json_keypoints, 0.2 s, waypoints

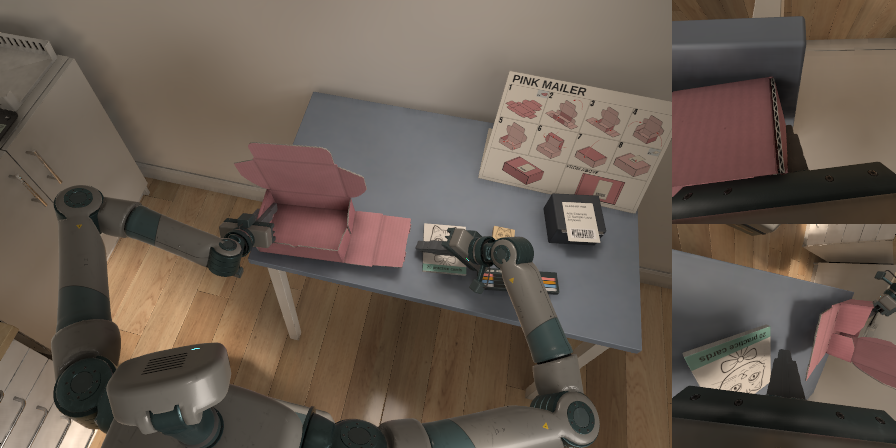R 626 -291 39, 25 72 -65, -1 67 74, 0. L 651 124 36, 87 -7 -50, -1 99 -15, 9. Base. Camera -22 -260 1207, 49 15 -86, 24 -97 -3
{"right": {"points": [595.7, -377.3, 116.9, 626.3, -297.9, 31.7, 626.2, -284.5, 46.5]}, "left": {"points": [547.5, 132.5, 95.1, 651.3, 138.4, 33.4, 651.5, 109.8, 37.9]}, "base": [0.0, 0.0, 0.000]}

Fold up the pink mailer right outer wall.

{"right": {"points": [601.5, -359.5, 105.8, 632.1, -280.1, 20.6, 632.0, -266.7, 35.4]}, "left": {"points": [547.5, 132.7, 95.1, 651.3, 134.1, 34.0, 651.5, 114.3, 37.2]}, "base": [-0.1, 0.0, 0.000]}
